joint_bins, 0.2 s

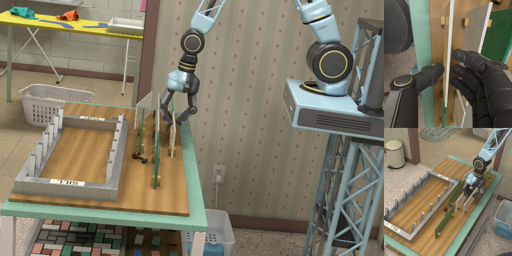R joints -3 27 1 133 1 14 -5, 552 36 121, 10 2 -99, 98 14 10, 12, tips 0 -19 176, 30 16 178, 0 16 178, -30 16 178. Torso joints 613. Camera 424 1785 679, 3 -95 -32, -99 -8 13

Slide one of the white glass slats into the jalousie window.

128 132 128 128 128 124 128 5 128 130 128 128 126 128 128 126 128 128 126 128 128
